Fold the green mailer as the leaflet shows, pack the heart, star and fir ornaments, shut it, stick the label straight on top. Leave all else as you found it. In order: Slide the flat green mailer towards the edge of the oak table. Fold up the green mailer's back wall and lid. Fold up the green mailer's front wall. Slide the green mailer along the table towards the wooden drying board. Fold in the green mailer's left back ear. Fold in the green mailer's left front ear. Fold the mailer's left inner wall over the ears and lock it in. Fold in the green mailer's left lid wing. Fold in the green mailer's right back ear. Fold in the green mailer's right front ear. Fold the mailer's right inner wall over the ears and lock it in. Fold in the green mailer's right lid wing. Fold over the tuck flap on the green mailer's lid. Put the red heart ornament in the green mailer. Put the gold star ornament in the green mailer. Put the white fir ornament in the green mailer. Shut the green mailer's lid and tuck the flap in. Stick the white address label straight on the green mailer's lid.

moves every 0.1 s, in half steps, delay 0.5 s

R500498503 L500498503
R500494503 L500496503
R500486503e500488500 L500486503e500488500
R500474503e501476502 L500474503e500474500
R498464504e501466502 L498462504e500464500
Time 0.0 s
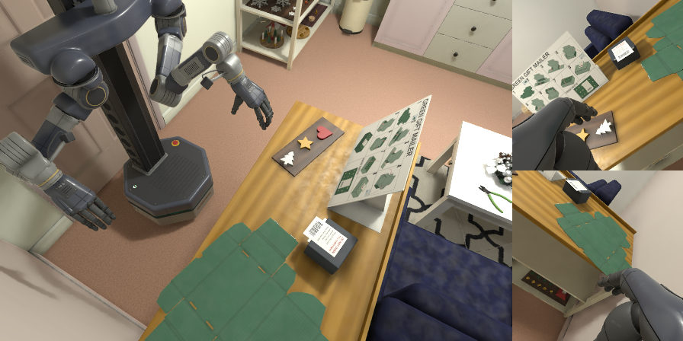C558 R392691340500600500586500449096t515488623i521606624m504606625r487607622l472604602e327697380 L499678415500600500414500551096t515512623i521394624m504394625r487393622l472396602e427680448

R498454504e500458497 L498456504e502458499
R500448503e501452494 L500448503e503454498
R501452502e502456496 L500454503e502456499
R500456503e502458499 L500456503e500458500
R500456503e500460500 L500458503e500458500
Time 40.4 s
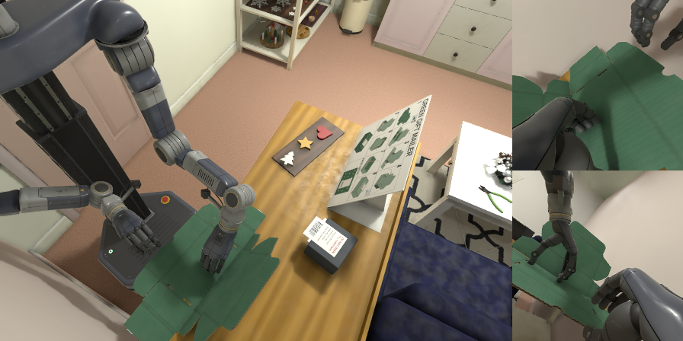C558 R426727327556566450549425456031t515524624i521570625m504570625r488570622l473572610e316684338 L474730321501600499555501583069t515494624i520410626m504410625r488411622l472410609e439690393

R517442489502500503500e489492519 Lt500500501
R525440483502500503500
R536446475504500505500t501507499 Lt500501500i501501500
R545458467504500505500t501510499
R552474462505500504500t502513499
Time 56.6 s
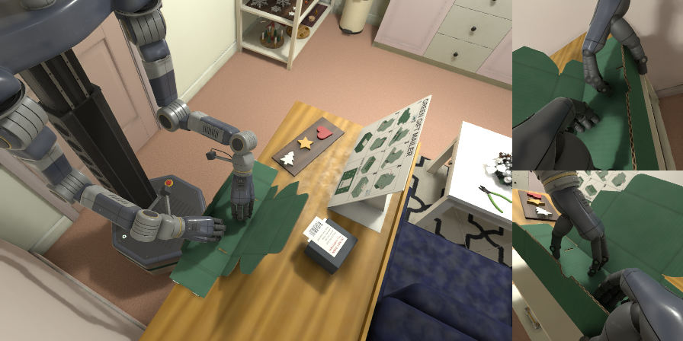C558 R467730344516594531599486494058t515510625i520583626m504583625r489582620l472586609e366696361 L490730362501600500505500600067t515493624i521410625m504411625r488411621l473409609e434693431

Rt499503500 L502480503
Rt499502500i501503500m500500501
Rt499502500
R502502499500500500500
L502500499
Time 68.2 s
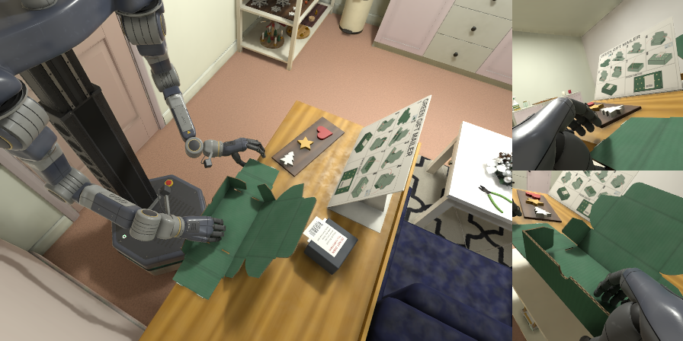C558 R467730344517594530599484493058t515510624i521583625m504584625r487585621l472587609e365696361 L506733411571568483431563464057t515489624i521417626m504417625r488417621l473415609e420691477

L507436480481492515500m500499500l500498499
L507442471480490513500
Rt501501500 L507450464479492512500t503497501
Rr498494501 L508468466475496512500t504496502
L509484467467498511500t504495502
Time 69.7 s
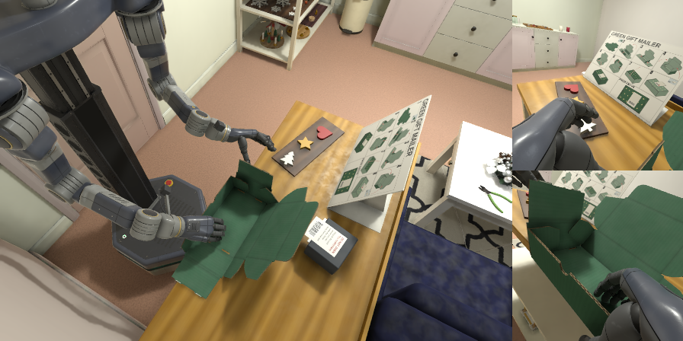C558 R467730344517594530599484494058t516511624i521583625m504583625r487586622l472587609e365695361 L509704395553563443423507437091t516505625i521399626m504399626r488399622l472399604e417693469

Rm500501500r499488501 L517518470472510520500
L513518474475516521500t500501500
L511516478478518522500
Rr499487501 L509516479478520522500t499501500
L508516477480524518500
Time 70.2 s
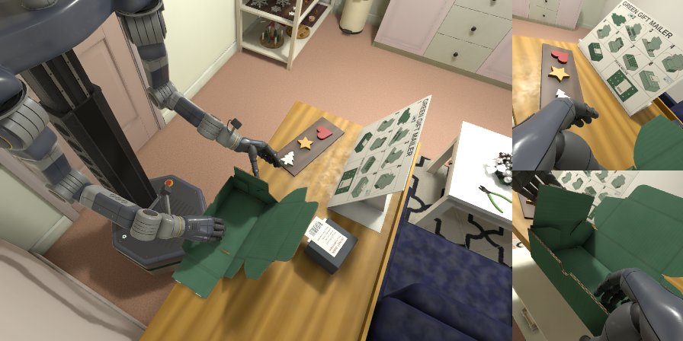C558 R468730344517594530599484494057t515510624i521583625m504583625r487586621l472587609e365695361 L516707383545548425425476439093t516507625i521399626m504399626r488399622l472399604e419695459

Rt500501500 L507512475482528512500t499501499
Rr499486501 L504508475487534505500
L502506476491536500500
L502504476494536497500
L501504477493538495500t498501499
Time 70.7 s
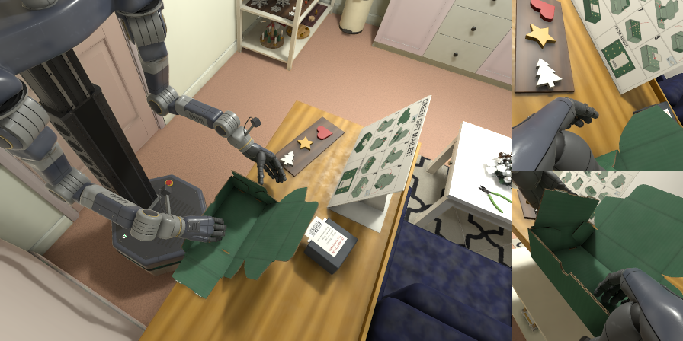C558 R468730344517594530599484494059t515510624i521583625m504584625r487586621l472587609e365695361 L519711376525534409425447459093t516508624i521399626m504399626r488399622l472399604e421696451

Rr499486500 L500504475493538495500e538490453
L498504476495536496500t497502498e541488454
Rr499485500 L496502477495534496500t499503498
L495502480495532496500t497503498
L497502486498520497500t495503498
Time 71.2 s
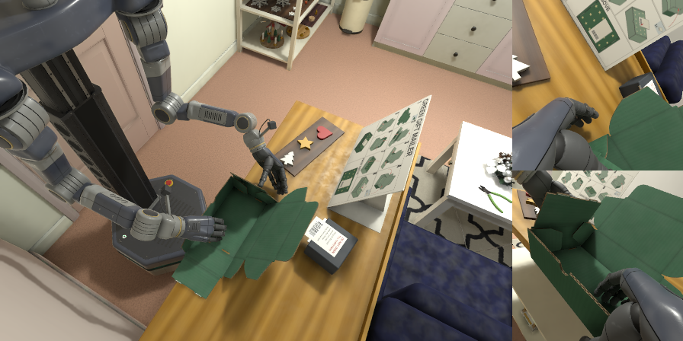C558 R468730344517594530599484494059t515510624i521583625m504584625r488585621l472587609e365695361 L519713370494523403421440491093t517508624i521399626m504399626r488399622l472399604e427696441

Lt496503499
L495500496t497502499
Lt497501499i500501500
Rt501502500 Lt499501500
Rt501502501r498485501 L497502495499500498500t498500500
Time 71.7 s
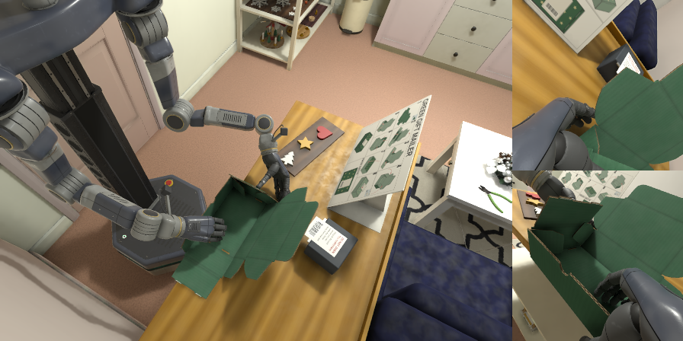C558 R468730344517594530599484494059t515510624i521583625m504584625r488585621l472587609e365696361 L518713365462517409421443522094t518508623i521398625m504399626r488399622l472399604e439692430

L497502486500508496500t503500501
L499504478499514494500t502499501
Rt500501500 L499504482
L499502489501502497500t500497501
Lt501496501
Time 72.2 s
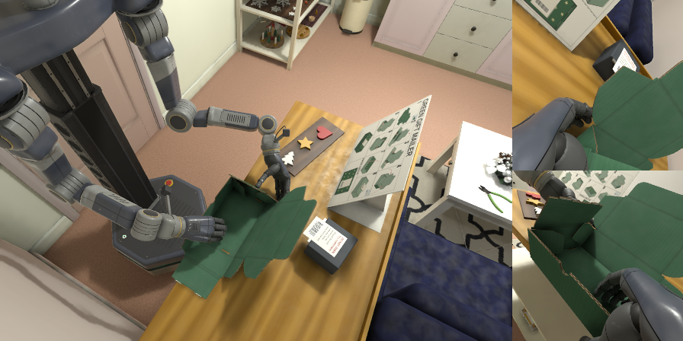C558 R468730344517594530599484494058t515510624i521583625m504584625r488585621l472587609e365696361 L518713364459517410421443525096t515510621i521399625m504399626r488399622l472399604e440692429

Rr499484500 Lt503496502
Rt499500499 Lt500495502i500503500m500507500r500508500l500506503
Li501507501m500519500r500519502l500511505
Lm499515501r500519501l500511505
Rt500499500 L498502497i501503501m499512502r500517499
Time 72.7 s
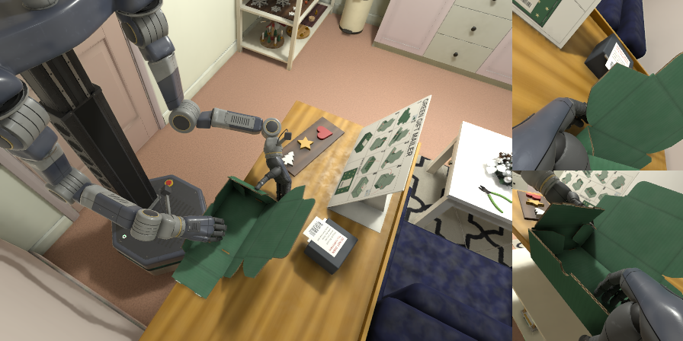C558 R468730344517594530598484494057t516511625i521583625m504584625r487585622l472587609e365695361 L518713361453516413422446532096t516511622i521399625m504399626r488399622l472399604e444690427

Rr500485499 Li500502500m499511502r500514498
Lm500512501r500516497
Lm500514499r500516496
Lm501514498r500513496
Lm501513498r501506498
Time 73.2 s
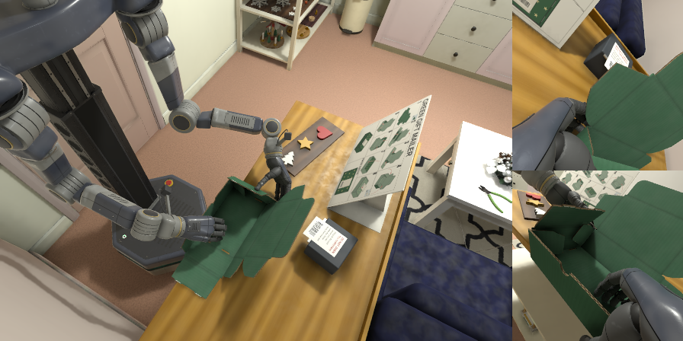C558 R468730344517594530598484494058t515511624i521583625m504584625r487584622l472587609e365696361 L518713361453516413422446532086t516510623i521404626m504414626r488414623l472408608e444690427

hold
hold
hold
Lm500502499r499484503
Lm499503498r499482503
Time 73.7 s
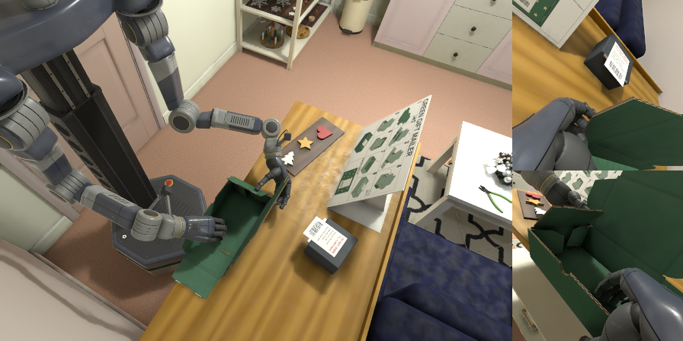C558 R468730344517594530599484494059t515510624i521583625m504584625r488584621l472587609e365696361 L518714361453517413422446532076t516510623i521407626m504433627r487432620l472411609e444690427

Rt499501501r499484500 L497500499m499503497r499482502
Lm499504497r500499500
Lm500505497r500507499
Lm501505498r500509499
hold
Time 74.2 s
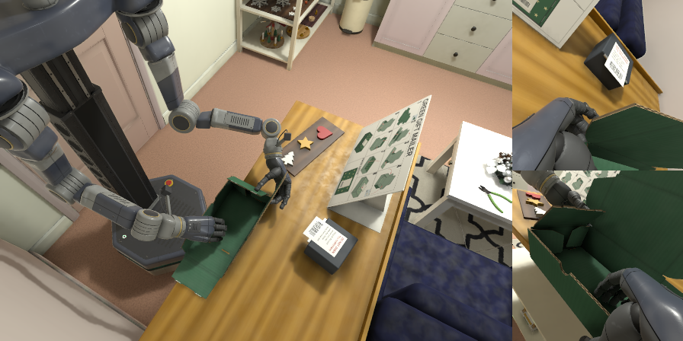C558 R468730344517594530599484494059t515510624i521583625m504584625r488584621l472587609e365696361 L518714361453517413422446532072t516510623i521407626m504439626r488430620l472411609e443690427

hold
Rt500501499r498484500 Li500506499m501499501
Li500519500m501499502
Li501513502m501499503
Li501509502m500500501
